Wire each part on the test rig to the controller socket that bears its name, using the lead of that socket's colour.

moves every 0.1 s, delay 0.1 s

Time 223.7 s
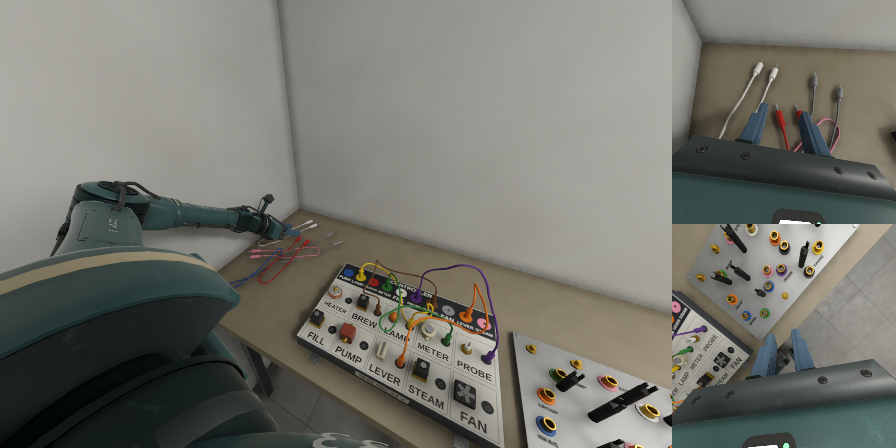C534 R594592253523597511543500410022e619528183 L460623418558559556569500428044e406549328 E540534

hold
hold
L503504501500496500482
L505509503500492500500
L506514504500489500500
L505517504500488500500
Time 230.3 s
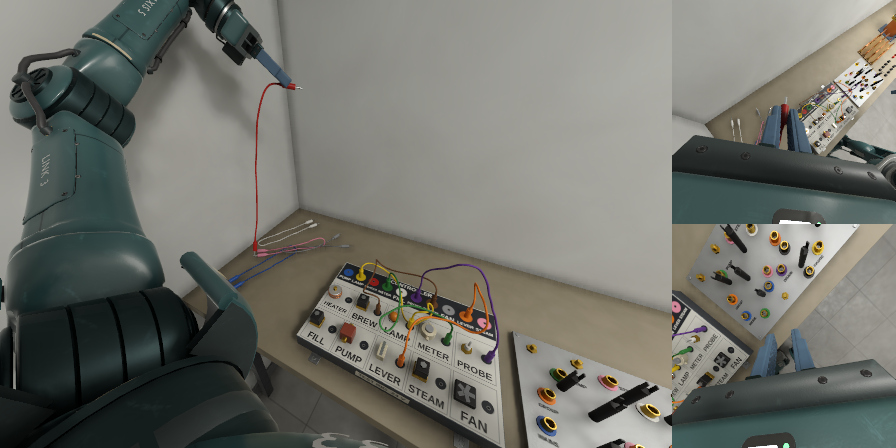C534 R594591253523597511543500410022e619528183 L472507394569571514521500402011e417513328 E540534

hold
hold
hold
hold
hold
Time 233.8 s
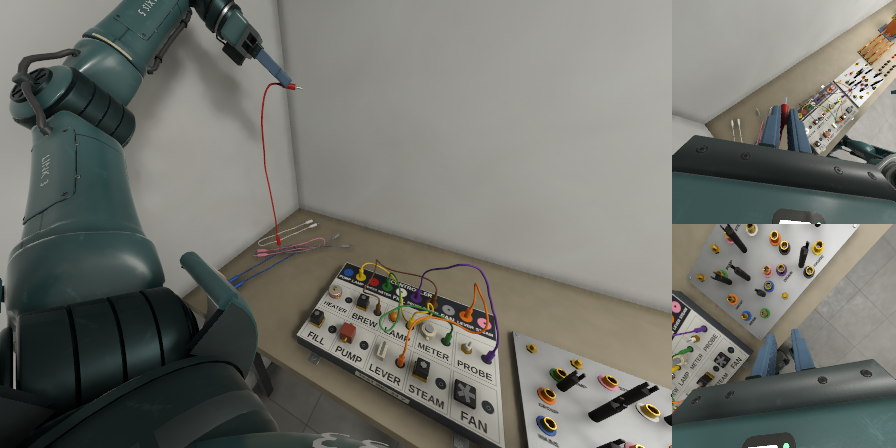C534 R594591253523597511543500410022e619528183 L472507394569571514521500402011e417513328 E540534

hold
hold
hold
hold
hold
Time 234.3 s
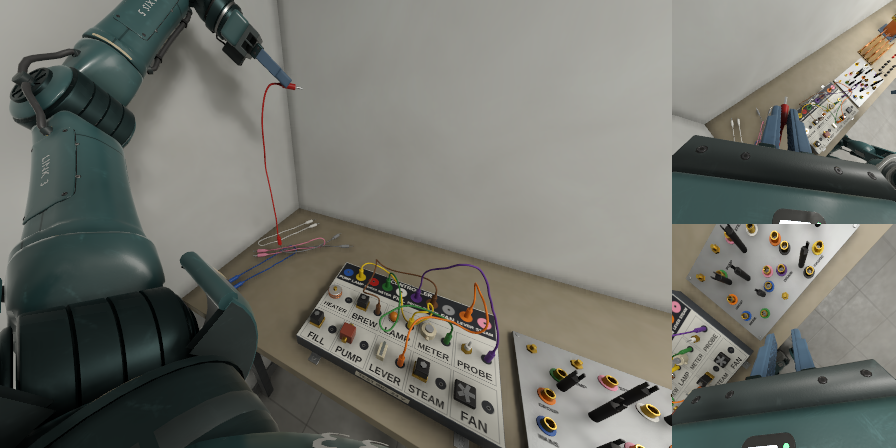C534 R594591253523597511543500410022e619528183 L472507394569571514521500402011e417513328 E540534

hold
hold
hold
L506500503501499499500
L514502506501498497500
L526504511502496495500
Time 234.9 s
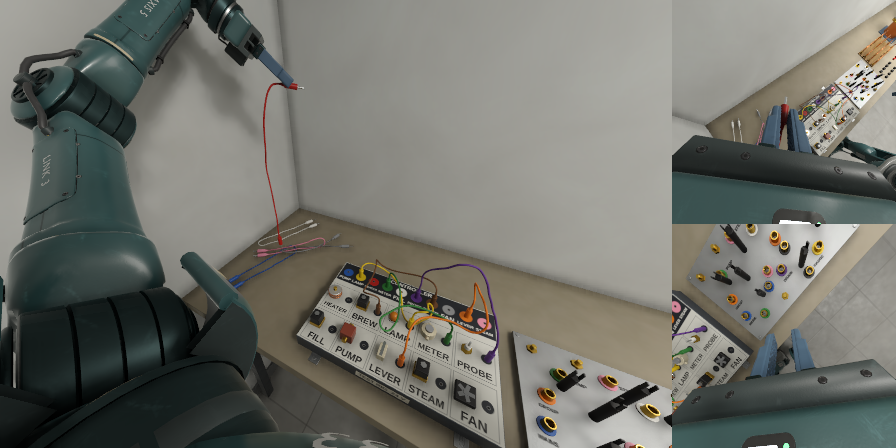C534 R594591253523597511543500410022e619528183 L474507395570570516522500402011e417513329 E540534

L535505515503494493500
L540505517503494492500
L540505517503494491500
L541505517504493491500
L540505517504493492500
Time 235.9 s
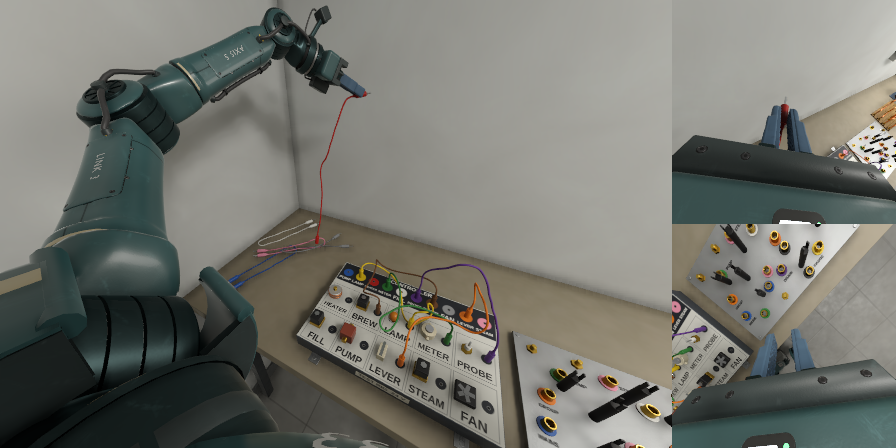C534 R594591253523597511543500410022e619528183 L513513411580546538542502409011e427516335 E540534

L537506517503493492500
L533511515503494493500
L527517512504496494500
L517527503505500499500
L508535494507505505500
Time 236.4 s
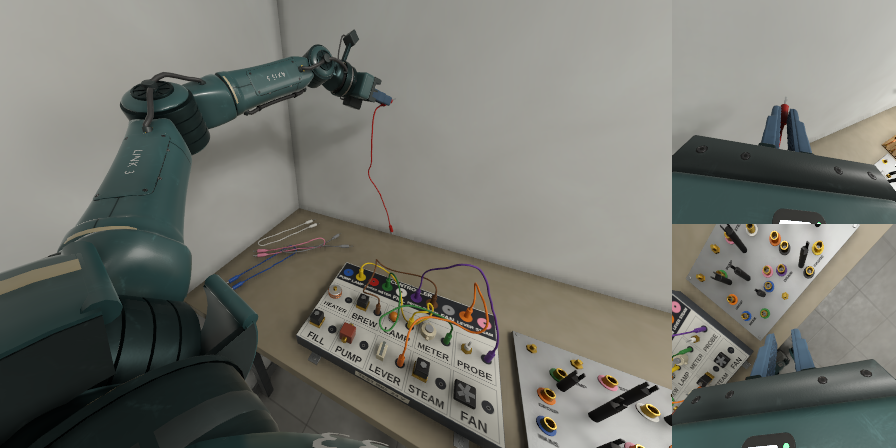C534 R594591253523597511543500410022e619528183 L533520420581532549551501414011e437517339 E540534

L501536482513513513500
L499533473518520519500
L498531467521524523500
L497530465522525525500
L497530465523525526500e492500497
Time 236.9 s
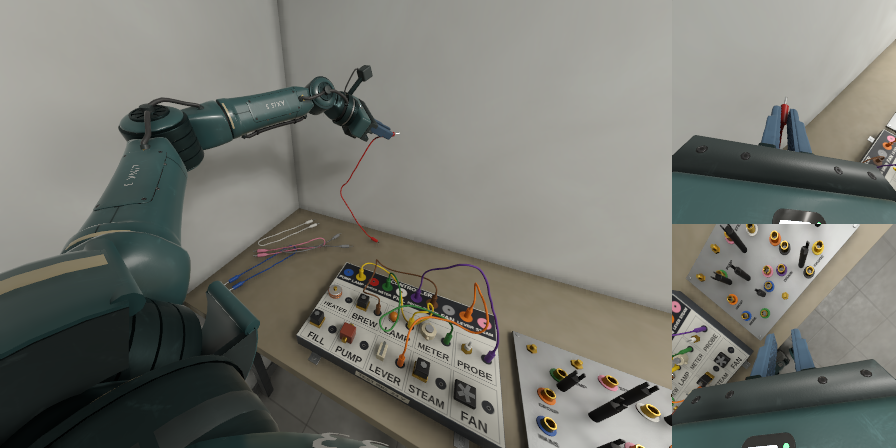C534 R594591253523597511543500410022e619528183 L534538407583545535516540410011e432524340 E540534

L496530466523526526500e495496497
L496530467523526526500
L495530468523525525500
L495529468523525525500
L495528469522525525500
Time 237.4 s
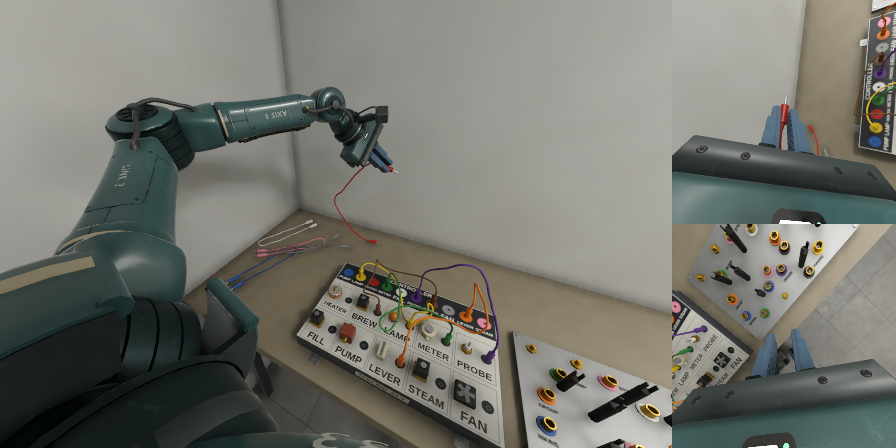C534 R594591253523597511543500410022e619528183 L531555389568569524452567443011e429524339 E540534

L496527470521523524500
L497526472520522522500e505490499
L498523474519521521500
L498522475518520520500
L498522475518520520500
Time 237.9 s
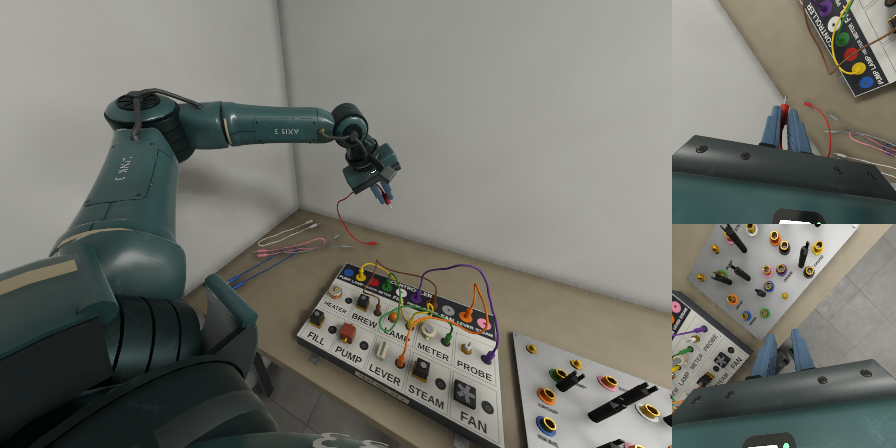C534 R594592253523597511543500410022e619528183 L529569373546584530413549497011e431520339 E540534

L498522475518520520500e513497503
L498522475518519520500e517498504
L499523477517518519500
L499527482513515515500e518504506
L500533488509510510500e515514509
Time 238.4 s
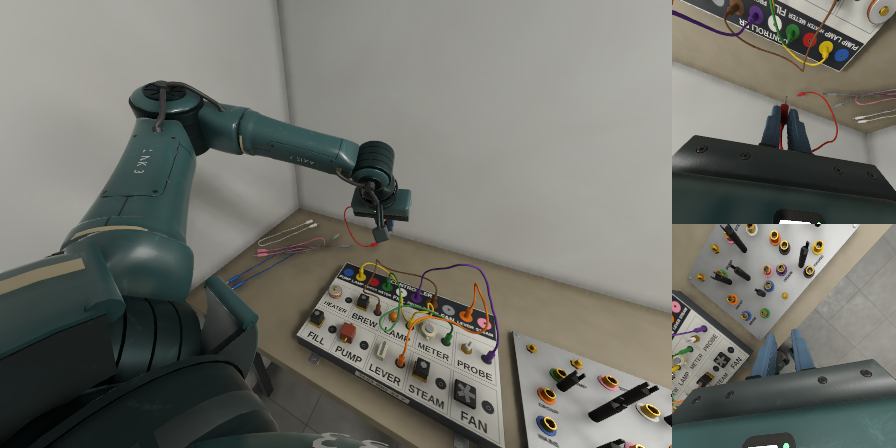C534 R594591253523597511543500410022e619528183 L528581360528585545409508541011e439517340 E540534

L500540494505505505500e513517509
L500544498e509522509
L500543500e506527508
L499539501
L498534501
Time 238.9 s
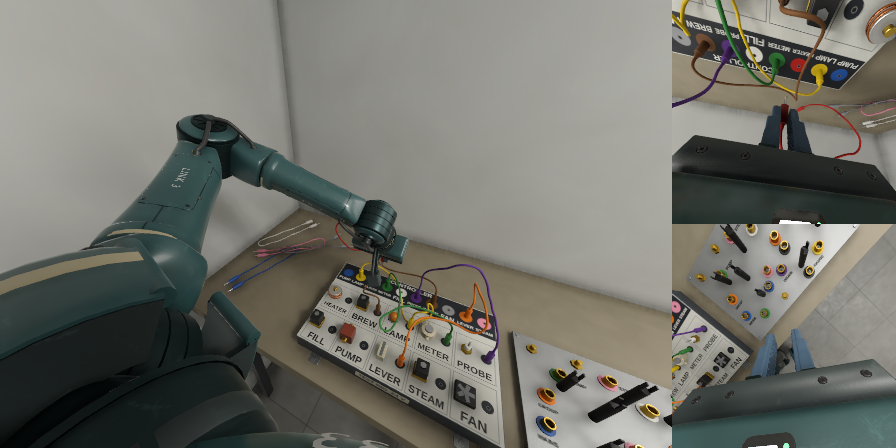C534 R594591253523597511543500410022e619528183 L528604358525584549412499547011e446528345 E540534

L497529502
L495522503
L493516503
L493509503e492512500
L495505502e491511500
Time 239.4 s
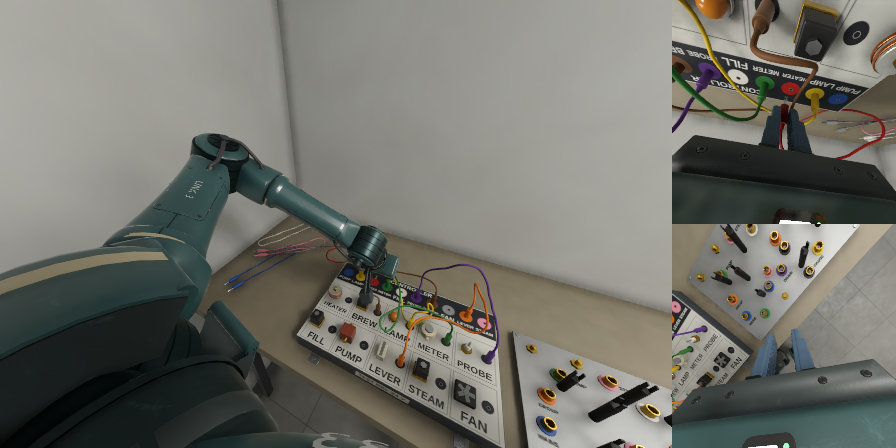C534 R594591253523597511543500410022e619528183 L526616359525584549412499547011e446535346 E540534

hold
hold
hold
hold
hold
L500501500501500499500
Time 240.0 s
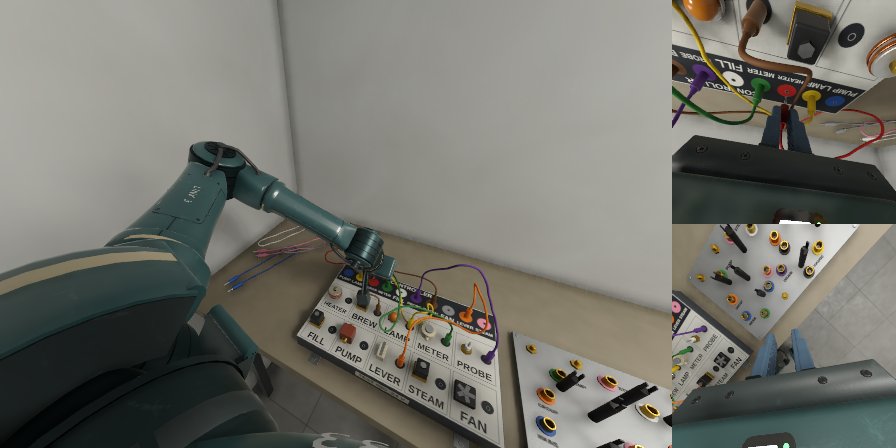C534 R594592253523597511543500410022e619528183 L525617359525584549412499547011e444538346 E540534

L500503500502500498500
L499504500502500498500
L499505500502500499500
L500505500
L500505500
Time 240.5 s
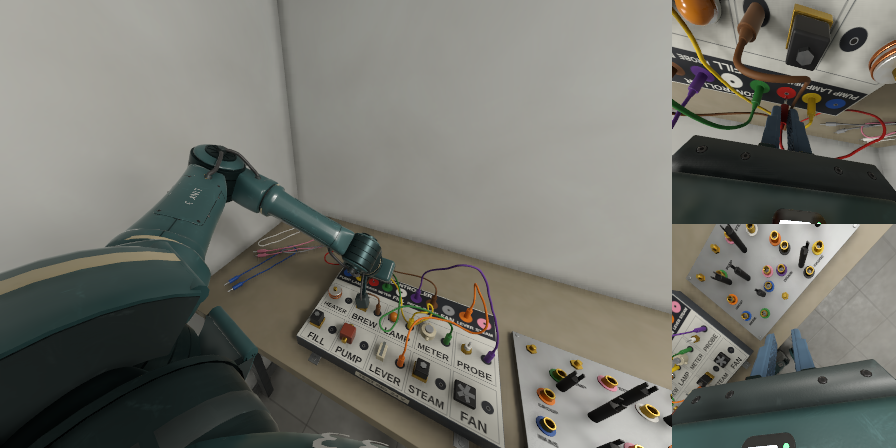C534 R594592253523597511543500410022e619528183 L525619359527582551412500547011e444540346 E540534

L500505501
L500506500
L500507500
L500507501
hold
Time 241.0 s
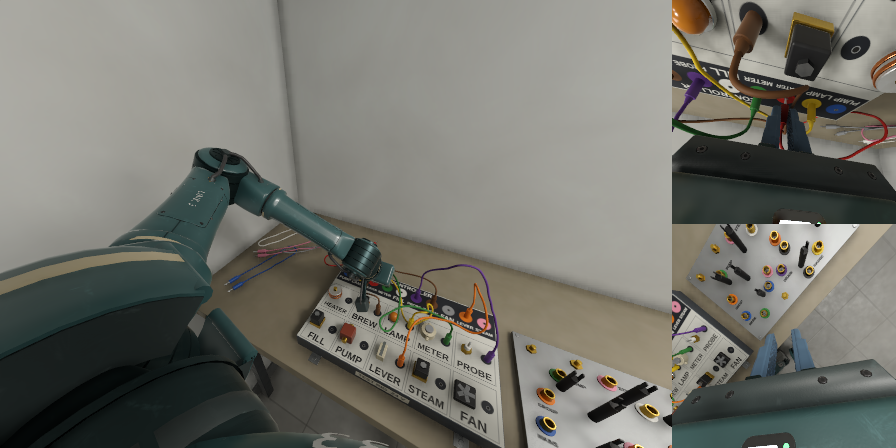C534 R594592253523597511543500410022e619528183 L525621359527581551412500547011e445541346 E540534

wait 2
L500502501
L500504500
L500505500
L499507500
L499509500
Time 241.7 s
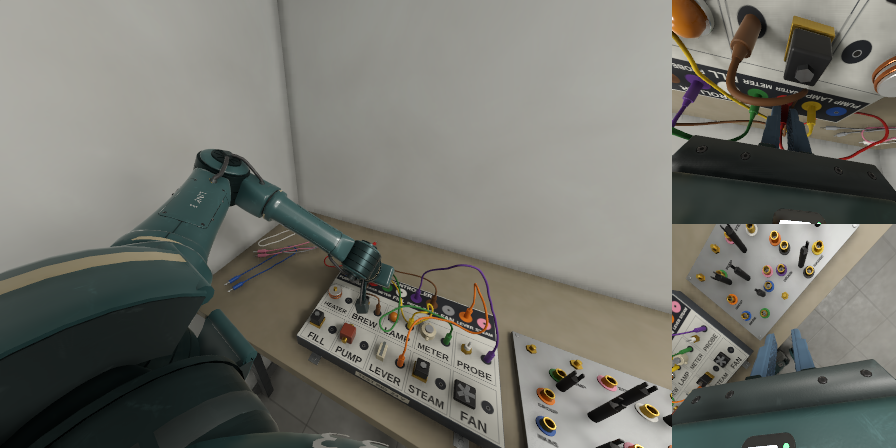C534 R594592253523597511543500410022e619529183 L525622359528581552412500547011e445542347 E540534

L499510500
L499512500
L499513499
L499514499
L499512499
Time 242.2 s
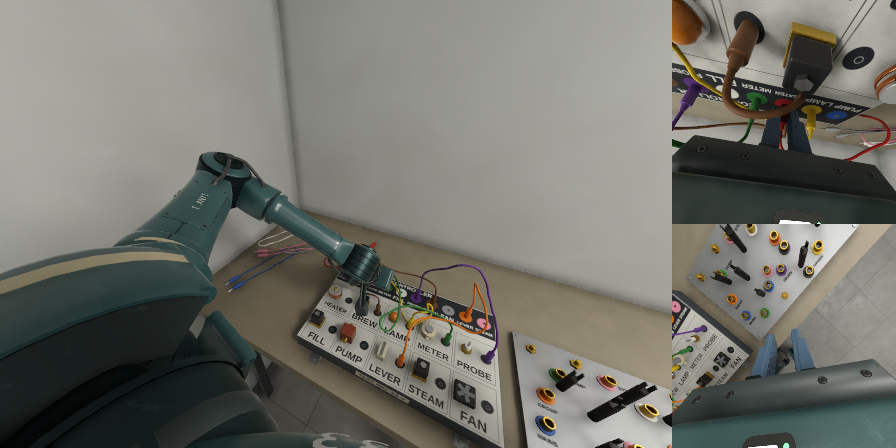C534 R594592253523597511543500410022e619529183 L525624360528580553412500547011e446543347 E540534

L499513499
hold
hold
L499506500498501501500
L500501500499500500510
L500499500500500500506
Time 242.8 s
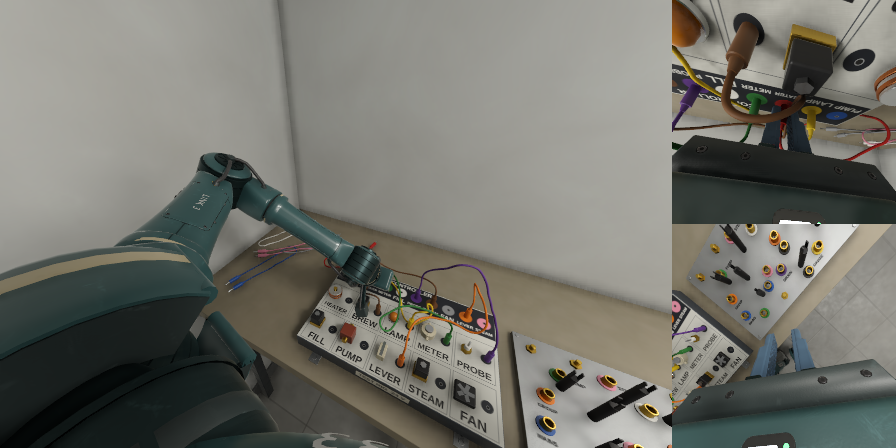C534 R594592253523597511543500410022e619529184 L525624360528579554412500547011e446544347 E540534

hold
hold
hold
L499497498
L498492496
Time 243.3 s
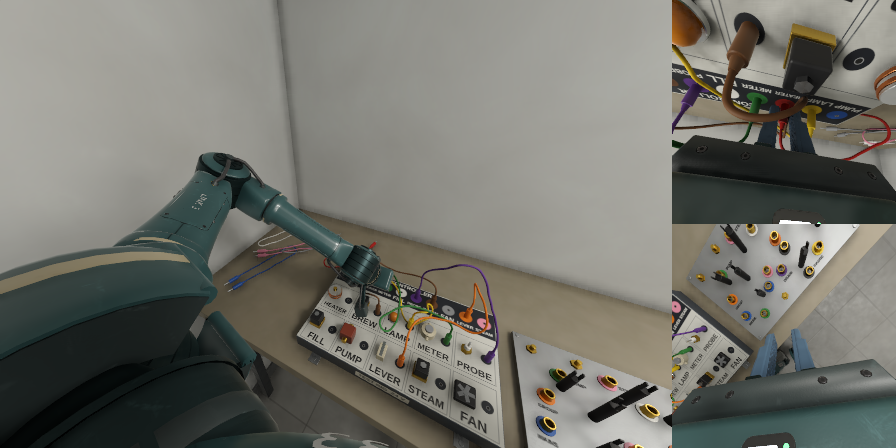C534 R594592253523597511543500410022e619528183 L525623359529579554412500547017e445543346 E540534

L497483493
L495473490
L495462490
L496455492500499500527
L498452497498498499500e486478494
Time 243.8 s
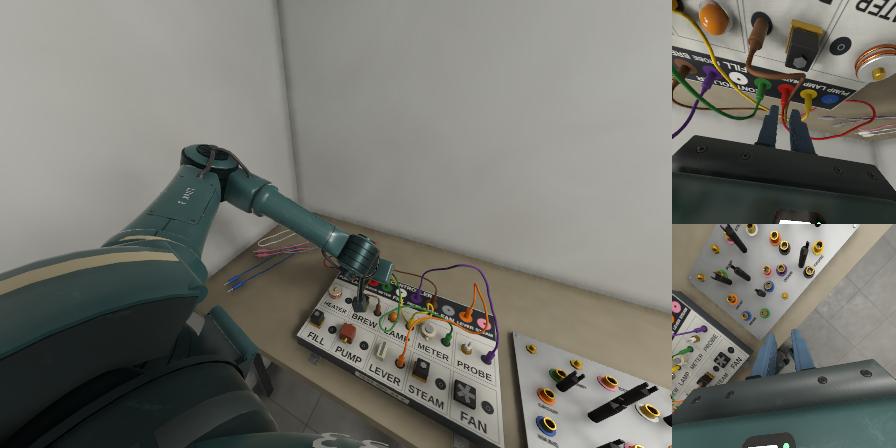C534 R594592253523597511543500410022e619528183 L523611355529579554412500547017e440538345 E540534

L500453503496496496500e485479493
L501463509492490492500
L502476515487484488500
L503487520484481484500
L503493522482479482500
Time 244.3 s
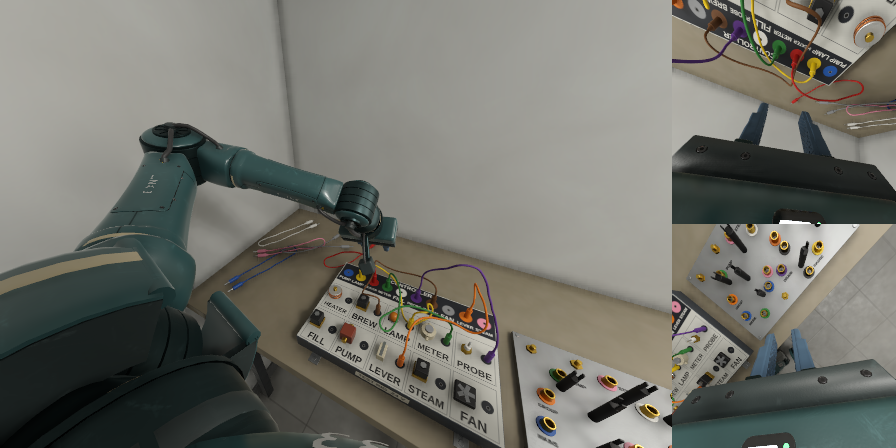C534 R594592253523597511543500410022e619528183 L523590358530582548407516532044e433531342 E540534

L504498522482478482500
L504499523482478482500
L504502523482478482500
L504503523482478482500
L504505522482478481500
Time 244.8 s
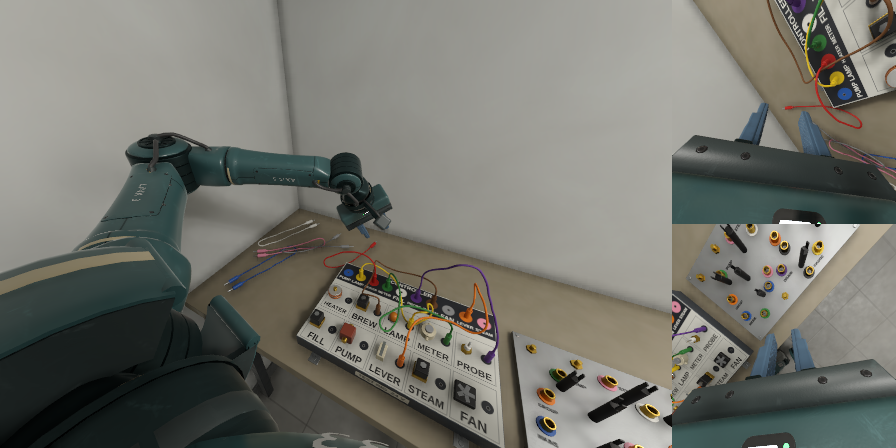C534 R594592253523597511543500410022e619528183 L525588370542584533415549482044e427535341 E540534

L504508522482478481500
L505510523482478482500e499506500
L505512524482478482500e501506501
L505513524482479482500
L503516523482479482500
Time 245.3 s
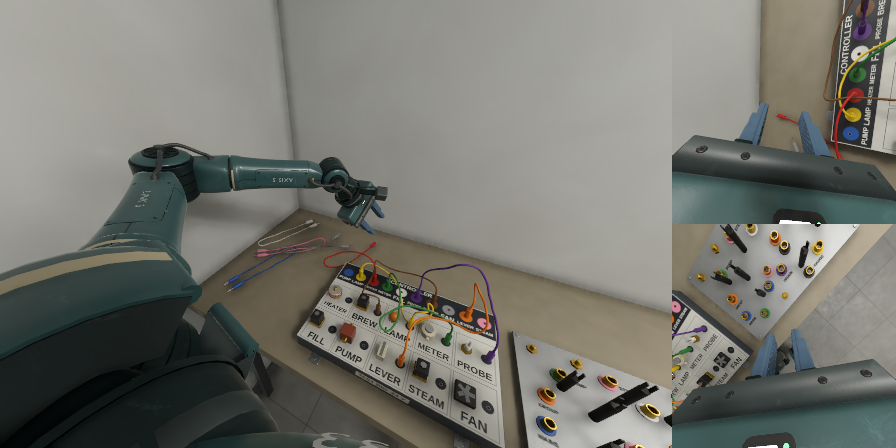C534 R594591253523597511543500410022e619528183 L527592383558577526453558433044e426539341 E540534

L504518524482478482500
L504520524482478482500
L504522524482478482500
L503525525482478482500
L504528525483478482500
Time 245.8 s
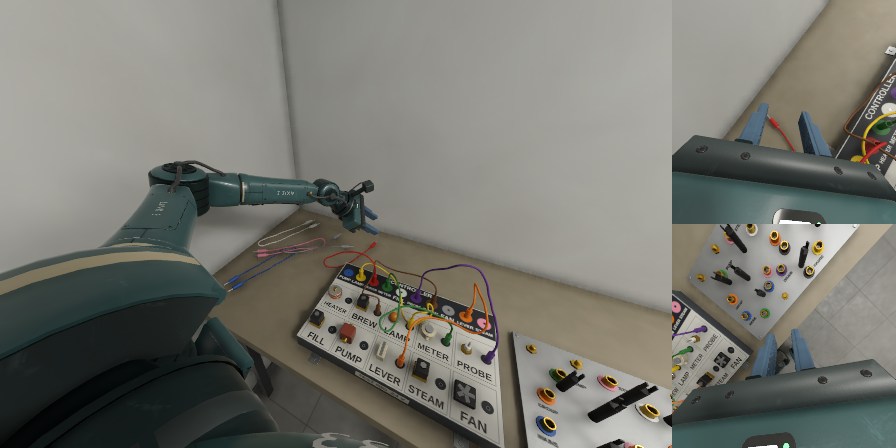C534 R594592253523597511543500410022e619528183 L530603396571564528504536407044e429547342 E540534

L503530524483479483500
L501531520486483486500
L499530515490488490500
L498522509495493494500
L497514504
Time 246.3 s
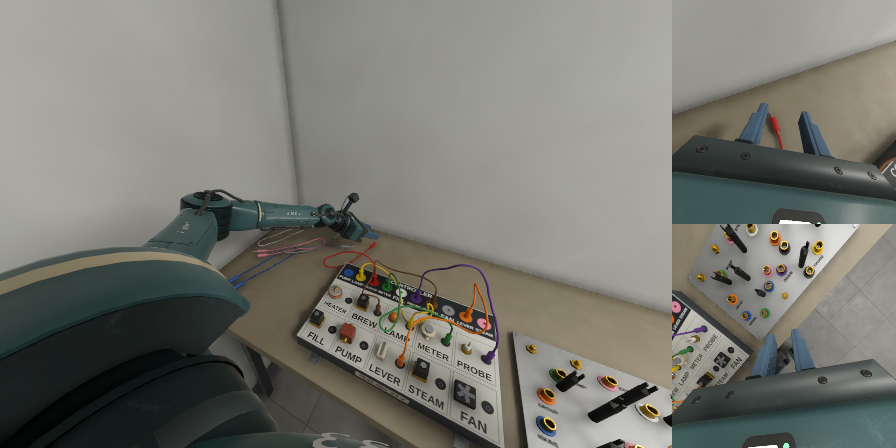C534 R594592253523597511543500410022e619528183 L531618407577553536541504409044e435562342 E540534

L498506501
L499502500500500500500
L500500500
hold
L501501500500500501486
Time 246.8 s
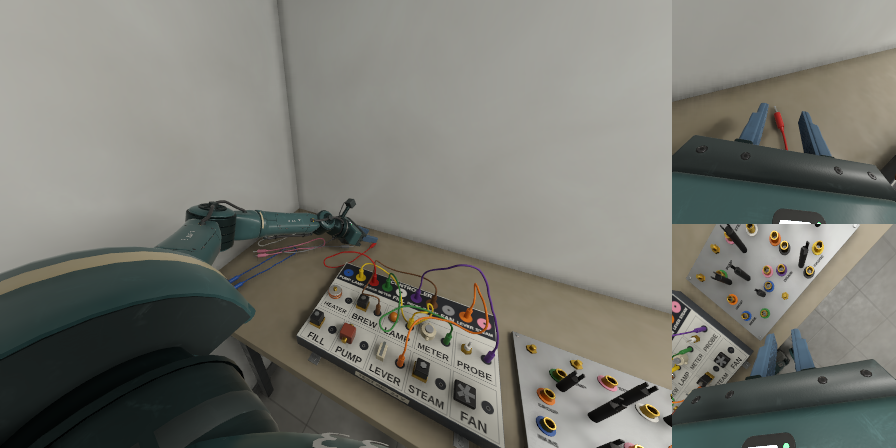C534 R594592253523597511543500410022e619528183 L530623409577551538544500410044e436566341 E540534

L503505500499500502500
L505509501498500504500
L506515502498500505500
L506519503498500505500
L504519502498500503500
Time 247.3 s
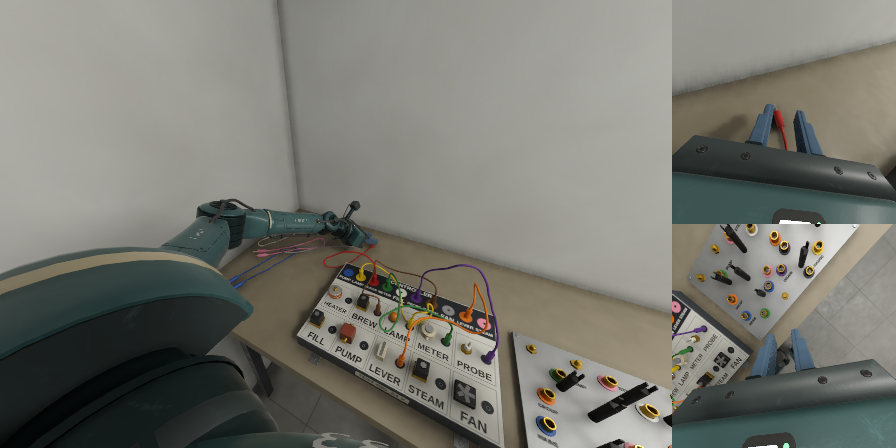C534 R594592253523597511543500410022e619528183 L532627409574556537544500410030e440565343 E540534

L501515500
L500510500
L500505500
L500503500
L500501500
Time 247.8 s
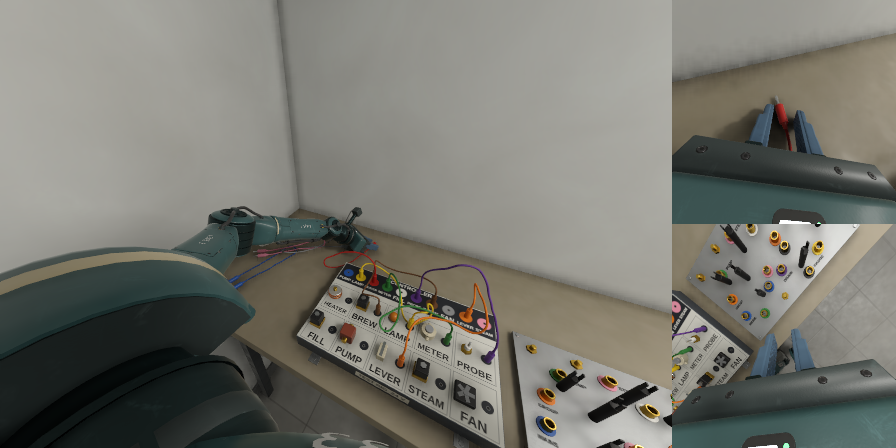C534 R594592253523597511543500410022e619528183 L533634410573559536544500410030e444570342 E540534

hold
L500500500500500501470
hold
L500500500500500500500
hold
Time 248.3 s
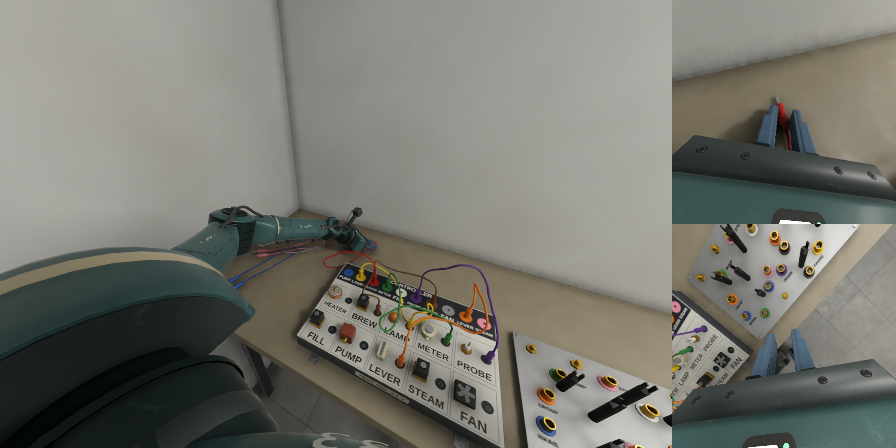C534 R594592253523597511543500410022e619528183 L533634410572559536544500410015e444569342 E540534

hold
hold
L500499500
L500492500
L500484500
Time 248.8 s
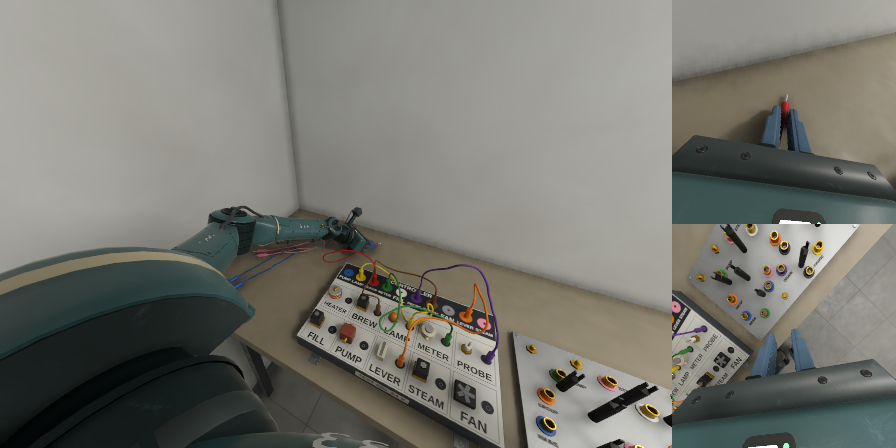C534 R594592253523597511543500410022e619528183 L533634409572559536544500410011e444569342 E540534

L500479500
L500481500
L500489500
hold
L500500500
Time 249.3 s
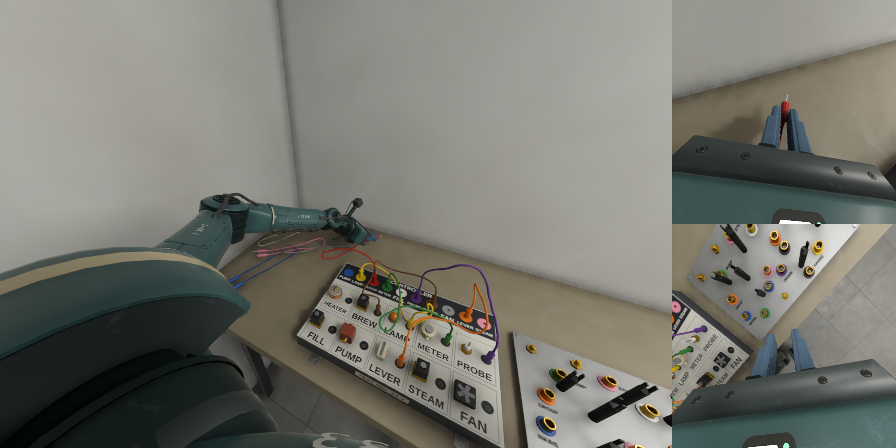C534 R594592253523597511543500410022e619528183 L533625410572559536545500410011e442563344 E540534

hold
hold
hold
hold
hold
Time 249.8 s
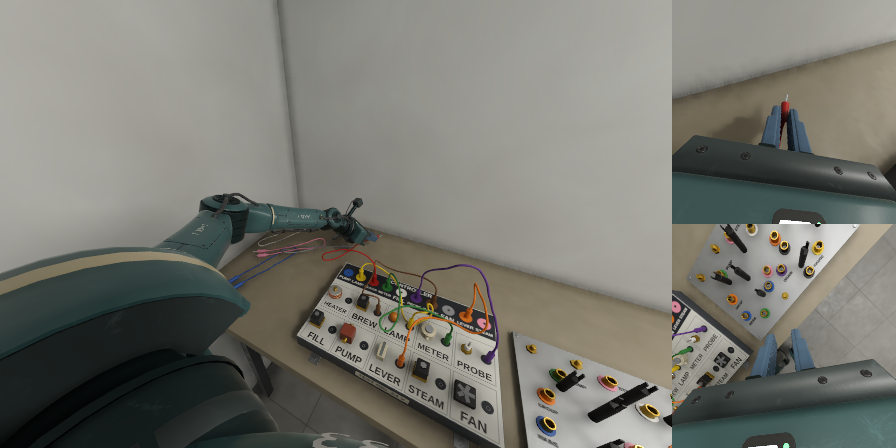C534 R594592253523597511543500410022e619528183 L533625410572559536544500410011e442563344 E540534

hold
L499492496502503503500
L497482490504506506500e493476504
L494469482507511510500e488462504
L492460475510516515500e482457500
Re500501500 L489456470513520519500e480460496
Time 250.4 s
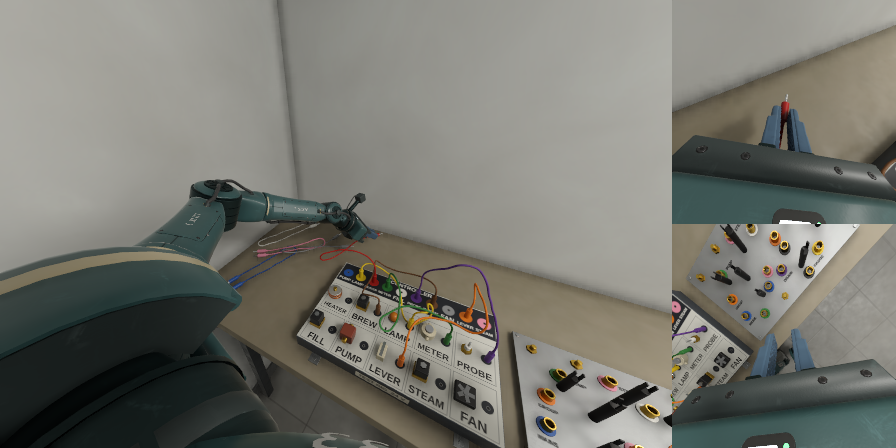C534 R594592253523597511543500410022e619528183 L531618405570563533535509407011e438553344 E540534

L487457467514521521500
L487459465514523522500
L487461464515524523500
L486464462516526524500
L485467461517527526500
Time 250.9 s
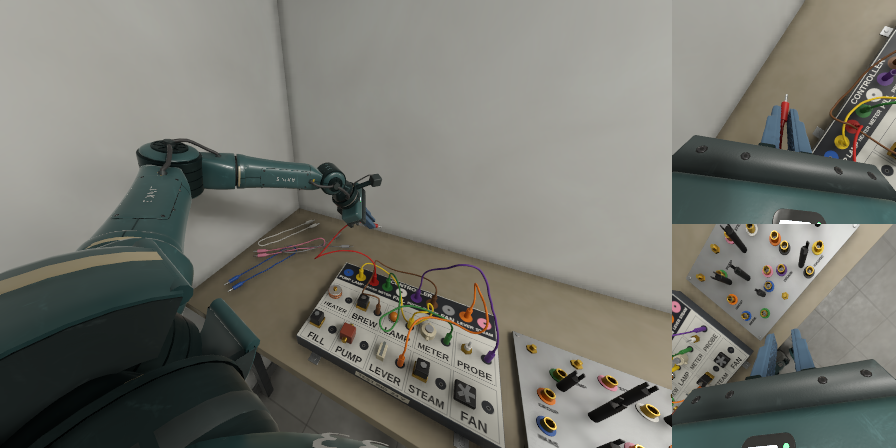C534 R594591253523597511543500410022e619529183 L525595387555579527487540409011e428536341 E540534

L485473461518527526500e497480495
L484478461518527526500
L484485461518527527500
L485491461517527527500
L486497462517528527500
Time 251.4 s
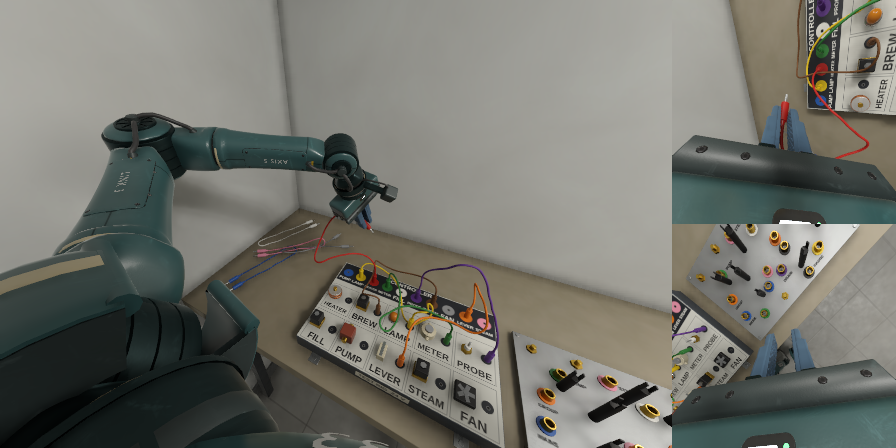C534 R594592253523597511543500410022e619529183 L516582366529589535428544446011e426527338 E540534

L486503463517527526500e514484501
L486512465517525525500e519485503
L488520469515523522500
L491532477510517516500e523508510
L494542487506510510500e521525513
